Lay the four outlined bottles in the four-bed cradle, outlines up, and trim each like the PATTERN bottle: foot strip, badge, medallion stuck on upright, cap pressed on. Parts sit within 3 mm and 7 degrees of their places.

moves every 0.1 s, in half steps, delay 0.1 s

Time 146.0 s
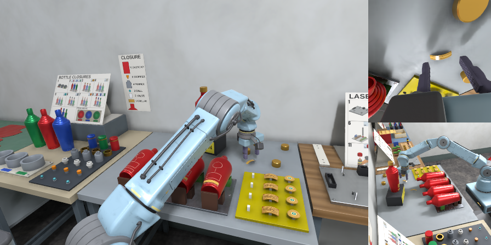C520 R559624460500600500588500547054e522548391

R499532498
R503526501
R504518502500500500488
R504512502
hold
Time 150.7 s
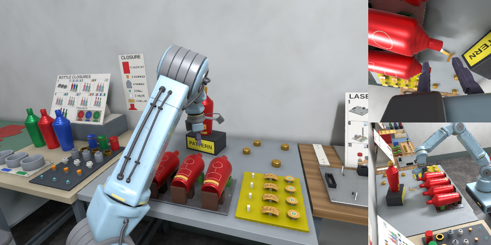C520 R510599450505600499487502599041e502518375

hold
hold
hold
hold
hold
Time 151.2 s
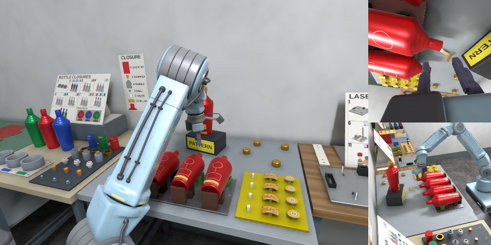C520 R510599450505600499487502599041e502518375

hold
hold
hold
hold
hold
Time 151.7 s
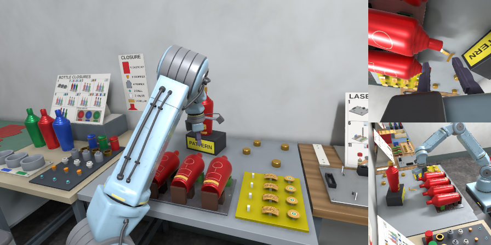C520 R510599450505600499487502599041e502518375

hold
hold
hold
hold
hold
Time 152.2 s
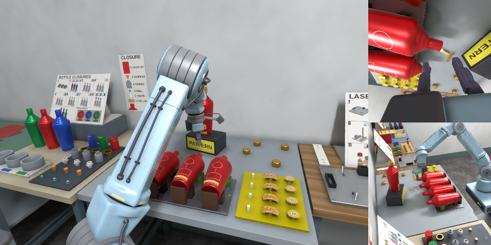C520 R510599450505600499487502599041e502518375

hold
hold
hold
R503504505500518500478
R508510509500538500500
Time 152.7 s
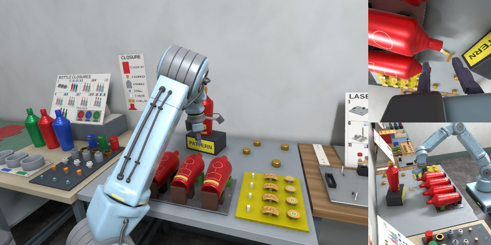C520 R510599451505600499489502599041e502518375

R512516511501552502500
R511518514501562502500
R513520517501566502500
R512520516500566500500
R514520515502566499500
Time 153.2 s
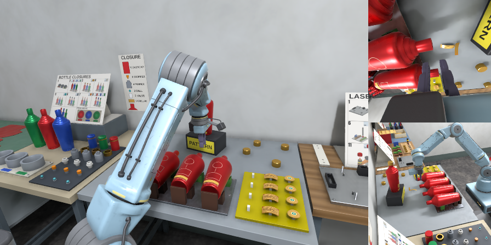C520 R513604454502600497542502591019e502521380

R512520516503568501500
R515518516503568501500
R513518517502566499500
R513520517502566499500
R514520515502566499500e505516518
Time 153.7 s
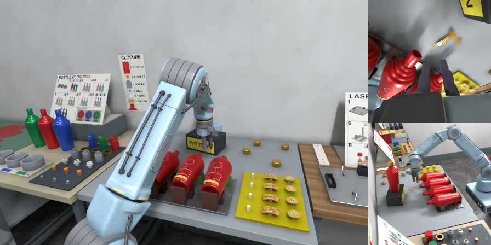C520 R517609459500600497588501547019e501525387

R514518515503566501500
R513520517503566501500
R513520517502566499500
R513518517501566497500
R514518515502568499500
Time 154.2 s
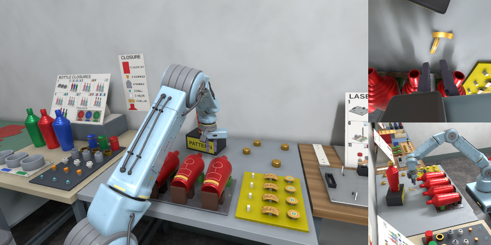C520 R521615464500600499598500479019e500530393

R512520516502562499500
R509528511502544499500
R504532507500526500500
R503522501500512500500
hold
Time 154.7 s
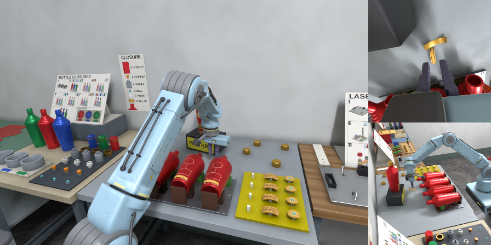C520 R523622466500600500584500445019e500534398

R500500500
hold
R500502500
R496512498501502502500
R495522496501506502500
R497526495
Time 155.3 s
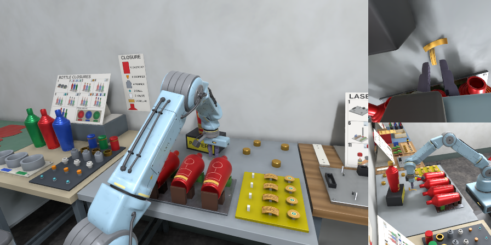C520 R523624466499600501583501444019e500534398

R496526498501502502500
R499520498
R503512498502500499488
R503506498
hold
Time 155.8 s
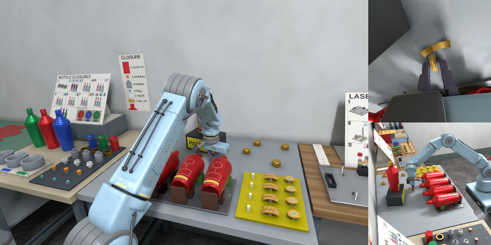C520 R523629465499600502582502443016e501535398

hold
hold
hold
R500496500
R499478498500502500500
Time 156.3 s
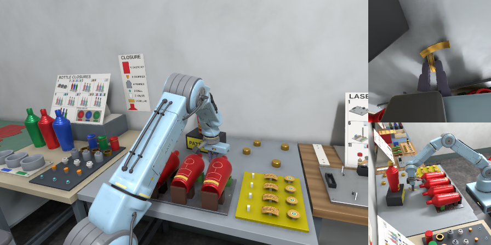C520 R523629465499600502582502443010e501535398

R500456496500504500500
R498434478500516500500
R495418458501530502500
R489408441501540502500
R482406431501548502500
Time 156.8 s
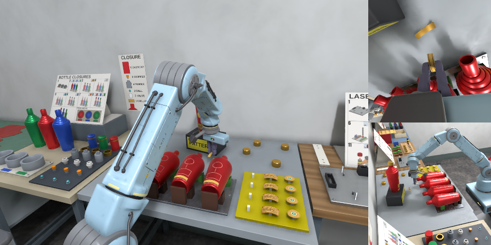C520 R522610457499600503568503427010e494522388

R462418425502556503500
R441438422502558503500
R418464427501556502500
R402486432501554502500
R393500436501554502500
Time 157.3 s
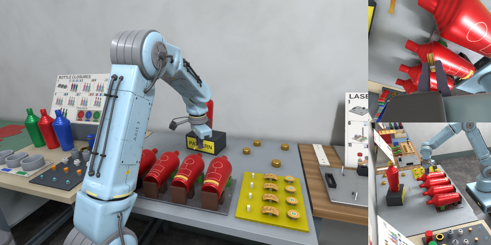C520 R507596439500600506527506404010e480508372

R392504438503552501500
R392506438502550499500
R398504440500548500500
R410504448501542502500
R425506457503534501500
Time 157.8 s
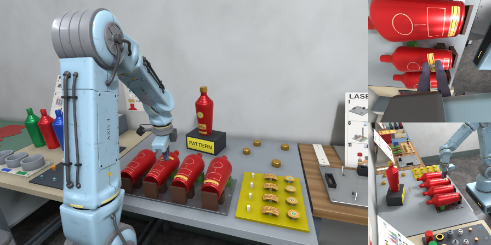C520 R478597422503600507480508402010e462499355

R452518473500522500500
R478526488500512500500
R493520497
hold
hold
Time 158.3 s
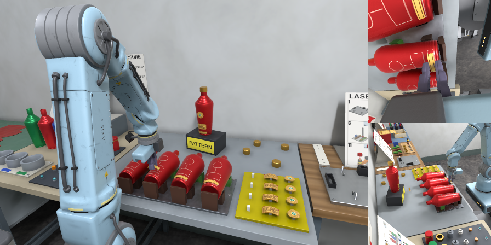C520 R469601417504600508466508407010e459498351

R500500500
R498502501
R493510504
R491520508
R493524507
R496522505501500502500
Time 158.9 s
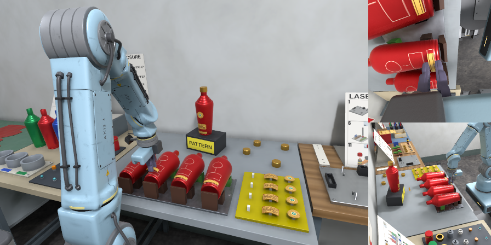C520 R468604418504600508466508406010e459499353

R498516501
R501510502
R501506502
R500502500500500500510
R500502500500500500508
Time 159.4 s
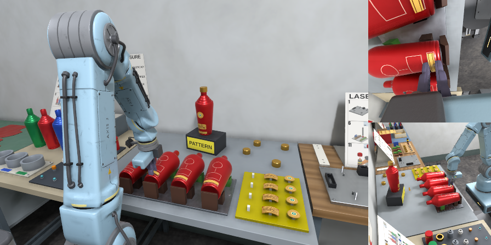C520 R468607418503600508465509407012e460499356

hold
hold
R500500500
R500490500
R499480498
R496484490
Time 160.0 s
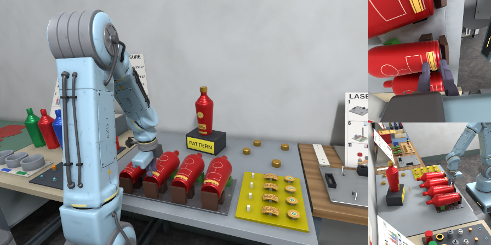C520 R468606418503600508466509407019e459499354

R493496485
R495508489
R498516497
R500518500
R500516500
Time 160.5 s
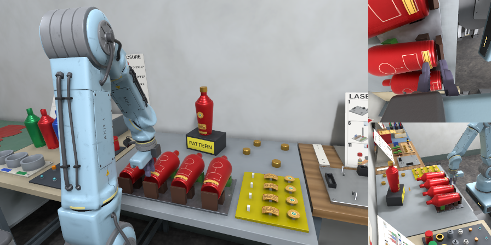C520 R467607416503600508465509407019e459499354

hold
hold
R503488501497502499500
R508468505497506499536
R531462523499520498500
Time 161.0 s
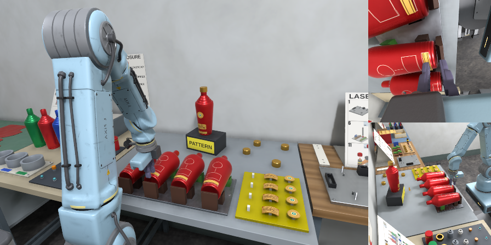C520 R467606416503600507465508407019e459499354

R560468542496536498500
R585476560493550497500
R599480570495560496500e540522567
R602488575495562496500
R605494575493562497500
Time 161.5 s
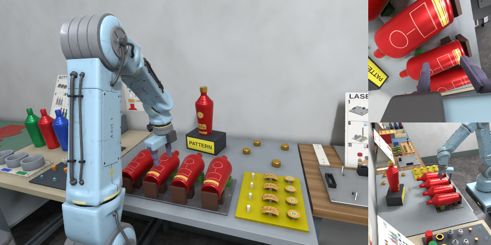C520 R487598431507600501429506430055e467503367

R603498577492564498500
R602504575493564500500
R602512575494562499500
R601526573493564500500
R594544570494566502500
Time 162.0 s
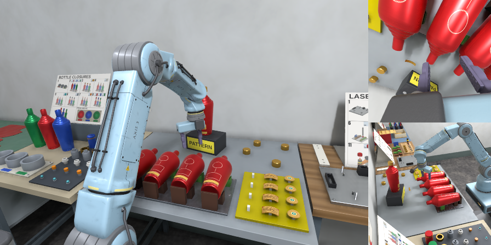C520 R513598450505599490403503476055e477515387

R587562566494564502500
R574568557495556503500
R562570548497550502500
R539560532498532501500
R520548516500514500500
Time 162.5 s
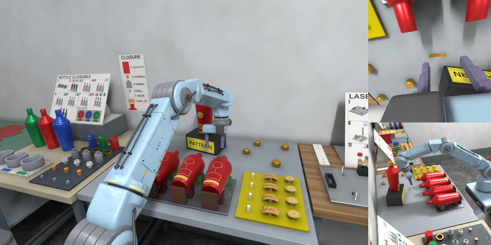C520 R535614466494598483406500533055e493543410

R506526506502504499500
hold
hold
hold
R495518496e505498497
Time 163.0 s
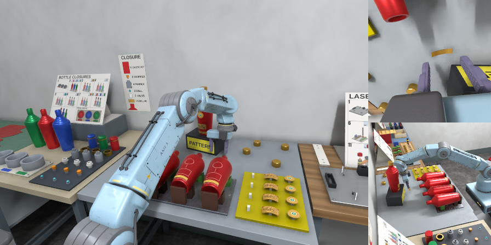C520 R538620468493598484408500539055e495549412

R491534494501498502500
R494538494
R497530495500498500500
R495520496
R496512500500500500485
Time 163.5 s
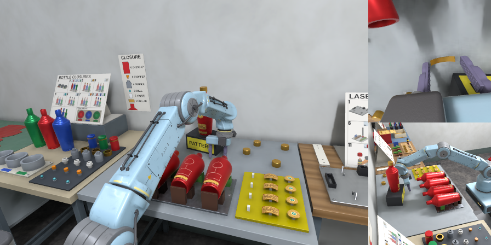C520 R536628467493598484407500538055e496550412

hold
R498502501
hold
hold
hold
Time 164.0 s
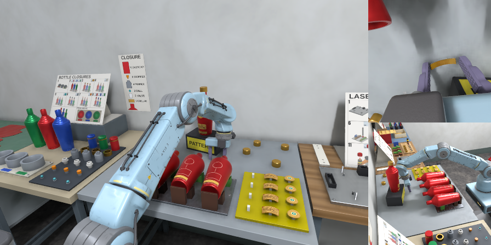C520 R535629467493598484408500538047e496550413

hold
hold
R500496500
R496480500503496498490
R488460500508490497500
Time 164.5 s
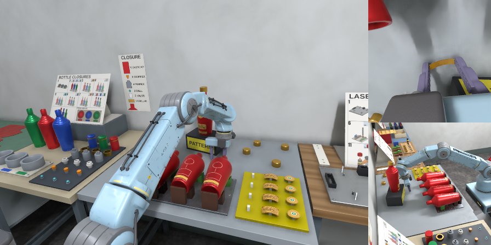C520 R535627467494599485407500537046e495548412

R469454500520476494500
R452460502532462491500
R440460503541454493500
R437462505543452496500
R439468508545452500500
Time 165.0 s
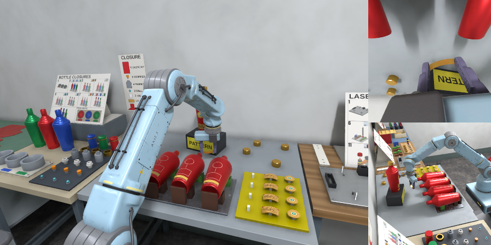C520 R524617468500599510400499507045e488531402

R440478517545452504500
R442490525544450510500e556484446
R443500534542450514500e579510457
R449512542541450516500e599538473
R450522548541452519500e615568486
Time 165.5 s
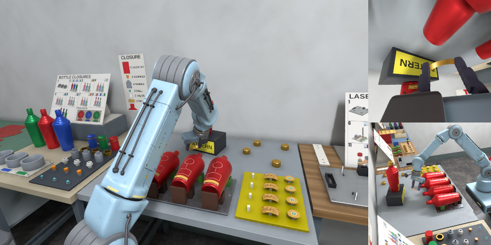C520 R507613474481587545408500462045e497523386

R453528553539452525500e620598499
R457532556536452527500e605618516
R462534555530456528500e580622532
R465534549525460529500e558622539
R477536531517474520500
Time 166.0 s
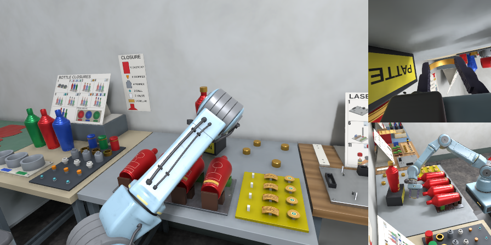C520 R495621488442562553433500426045e523547388

R491536515508488509500
R496524505
R498518501501500502500
hold
hold
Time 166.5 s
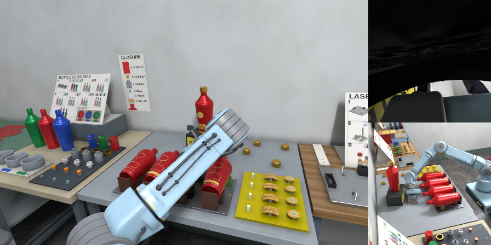C520 R492628491433554551439500420045e529562393

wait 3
R502502499
hold
R502500499
hold
hold
R500500500500500500510
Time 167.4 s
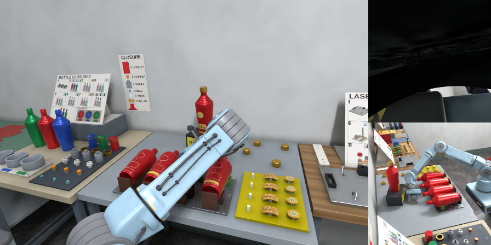C520 R493628491433554551439500420045e529562393

R500500500500500500509
hold
hold
hold
R502498503
R503494505
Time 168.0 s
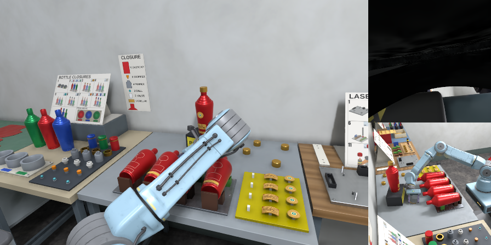C520 R493628491433554551439500420054e529562393

R502480503496500493500
R502466499490500488500
R501470497477500472500
R507486496463500453500
R507490496457500444500
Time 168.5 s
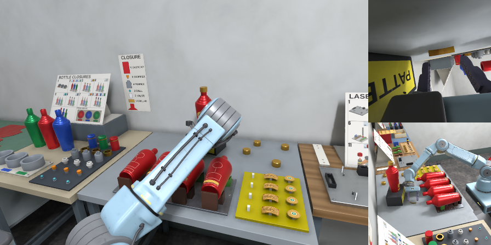C520 R494623491440566545439500420054e521552395

R510490494456500442500
R510488494455500441500
R508486495455500441500e391496553
R504488500454502439500e397520558
R498490504455502441500
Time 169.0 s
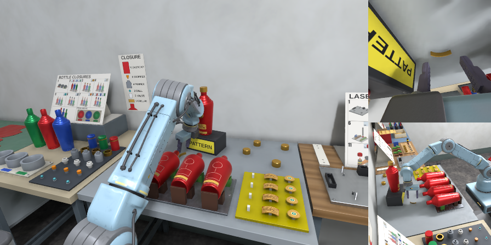C520 R496620489490599507440499420054e484542413

R486490511457500444500
R479494518461500446500
R474504519468502457500
R478520514478502469500
R486526509487500483500
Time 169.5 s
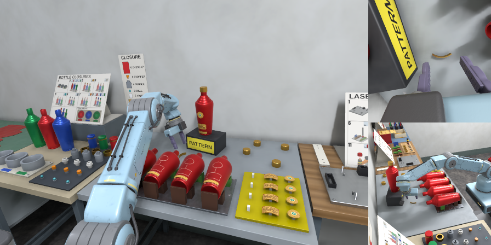C520 R492618493532591475439500421054e465558426

hold
R500504500498500497500
hold
hold
hold
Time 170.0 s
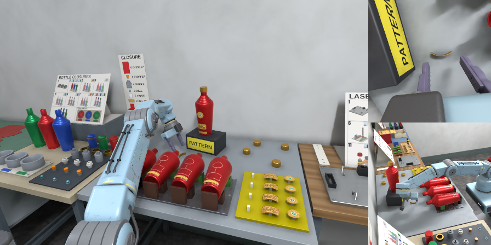C520 R491621494540587469439500421054e461566429

R511516491500514500500
R521532482500526500500
R523536481500522500500
R515528483500514500500
R507520488
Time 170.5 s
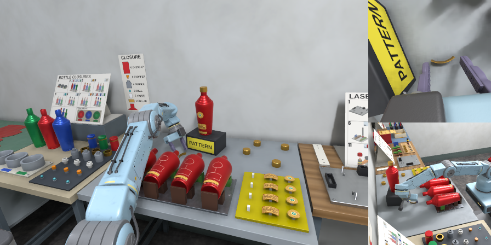C520 R494627490535586464428500430054e464568430

R501512494501502502485
hold
R500500500500500500500
hold
hold
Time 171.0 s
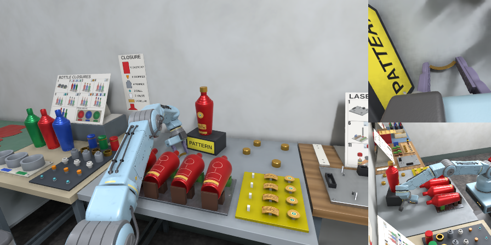C520 R495629489534587464427500432046e464567429

hold
R500496500500500500490
R505480497502500503500
R515462490507502507500
R536462475518504517500
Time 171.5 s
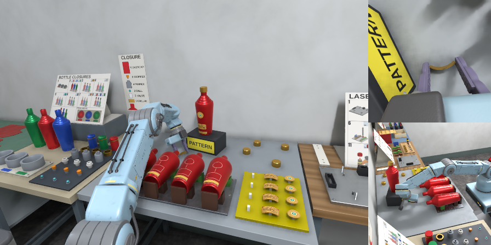C520 R496625488531588465426500432046e466562427

R553472464528506525500
R564474455536508531500
R570472450541508535500
R579468445545510538500
R581470444548510538500
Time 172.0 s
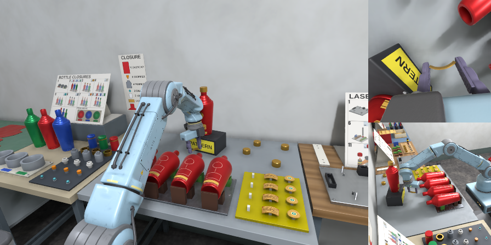C520 R512618477506600493422500437046e482540412

R578472448547508537500e581448404
R580478454547508537500e572470419
R582488462550510537500e577490427
R583506473554510537500e592516432
R581528493558510535500
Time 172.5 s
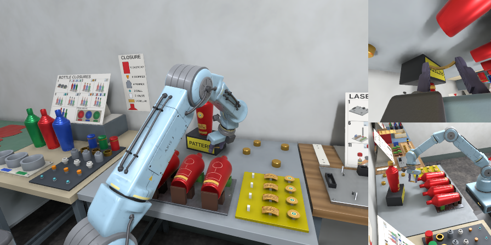C520 R534613465474589538416499445046e505528388

R577544513555510534500
R568550521549510528500
R549550521539508520500
R527546513524504511500
R512536507510500505500
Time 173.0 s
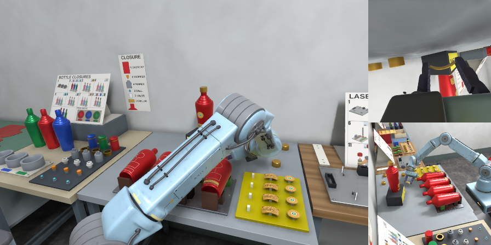C520 R552625468461556573412500453046e535551374

R502522503
R500514500
hold
hold
R500502500500500500510
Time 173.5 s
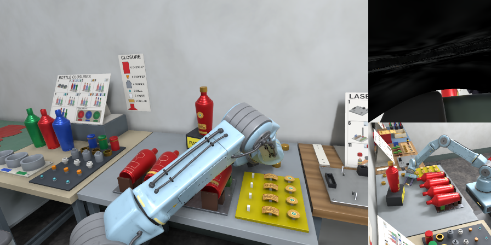C520 R552628469460554574412500453046e537554374

R500502500500500500508
hold
hold
hold
R501500502
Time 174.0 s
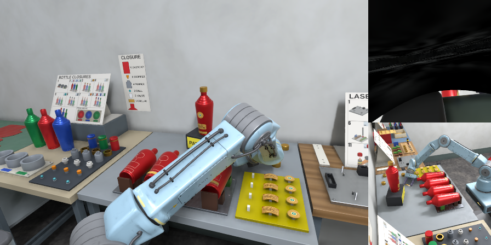C520 R552628469460554574412500453054e537554374

R504496502
R504482502496500498500
R501466502492500495500
R498470501475500487500
R500484500457500477500
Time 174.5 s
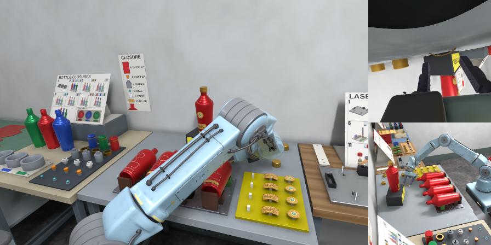C520 R553624469463562569412500453054e531548378

R498490501450500473500
R502490499446500471500
R503490498444500472500
R503488498445500469500
R502490496446500471500
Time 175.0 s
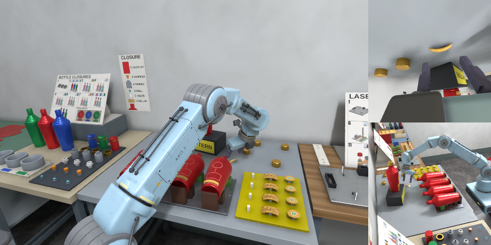C520 R553620468484594529412500452054e511542397

R502488496448500471500
R502504499462502477500
R502520499478502488500
R502522499490500495500
hold
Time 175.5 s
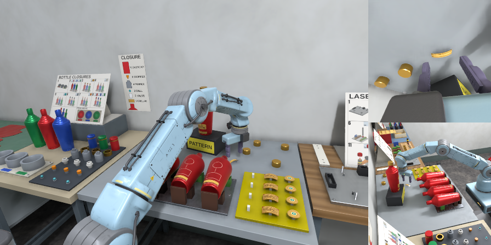C520 R554622468499600501412500452054e503548407

hold
hold
R497516502
R493532504
R495536503498500501500
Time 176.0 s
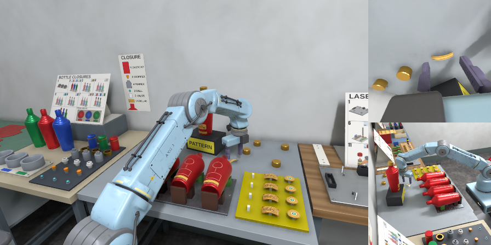C520 R553624468500600500412500452054e503549408

R498530501
R497524499
R494518499500500500487
hold
hold
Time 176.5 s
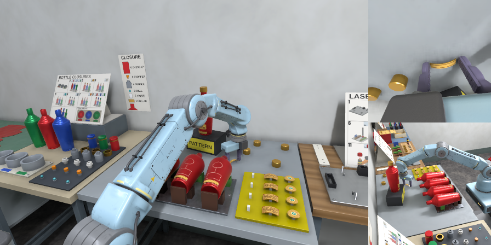C520 R552630468500600500412500452048e503552410

hold
hold
hold
R497510499498500501490
hold
R497506499
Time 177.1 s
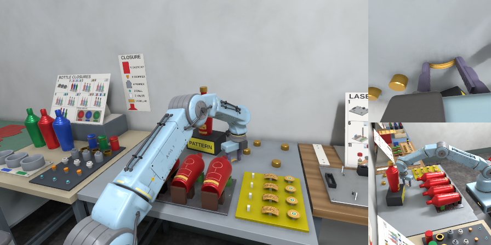C520 R552630468500600500412500452046e503551410

R494484499
R487460499500494500500
R459444495500476500500
R425446491498458501500
R400446488497444499500e447420465
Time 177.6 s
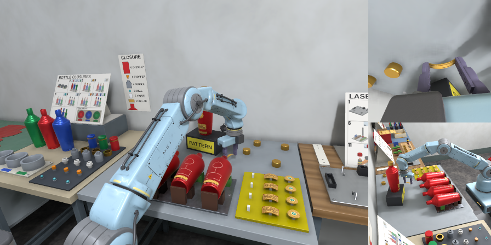C520 R546622468500600500419500442046e499546408

R384444486499436498500
R377444486499432498500
R377444486497430499500
R377444486497430499500
R378448483497430499500
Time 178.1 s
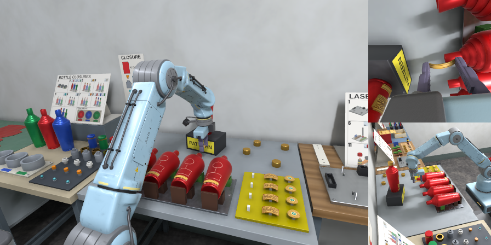C520 R514607464502600499468500405046e483524397

R375456475499430498500
R377466467499430498500
R381478455499430498500
R380490446500430500500
R382498438500430500500
